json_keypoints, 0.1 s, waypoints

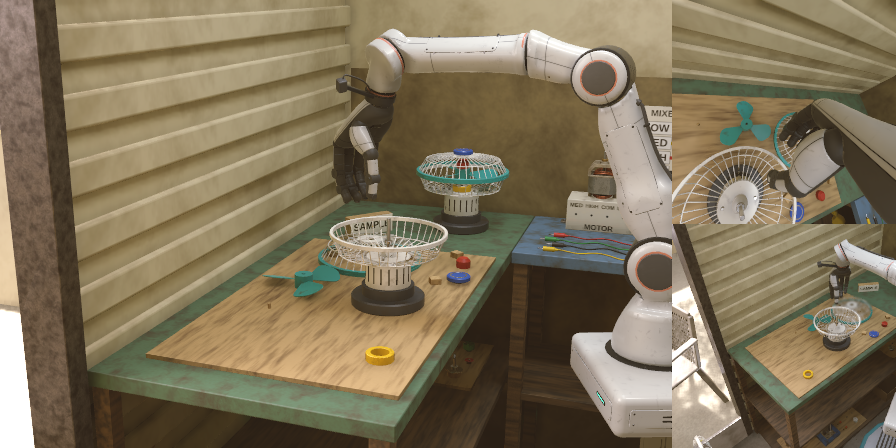R 600 -272 1070, -11 27 -96, 50 -82 -28, 61, tips 21 26 176, 30 109 178, 5 107 178, -18 109 173, -39 111 155. Camera 665 1515 1490, -1 -96 -26, -100 1 0
{"arm": {"points": [612.7, -304.2, 1185.1, 579.8, -238.9, 1081.6, 620.3, -305.2, 1058.6], "thumb": [21.4, 25.9, 176.4], "index": [29.7, 108.9, 177.9], "middle": [5.1, 107.5, 178.2], "ring": [-17.9, 108.6, 172.9], "little": [-39.1, 111.0, 155.0]}}

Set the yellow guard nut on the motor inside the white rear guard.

{"arm": {"points": [613.8, -249.6, 1206.7, 578.2, -189.2, 1101.0, 623.2, -254.1, 1080.4], "thumb": [21.6, 26.2, 177.0], "index": [29.7, 109.1, 177.8], "middle": [5.1, 106.7, 178.2], "ring": [-17.8, 108.7, 172.9], "little": [-38.8, 110.7, 155.1]}}
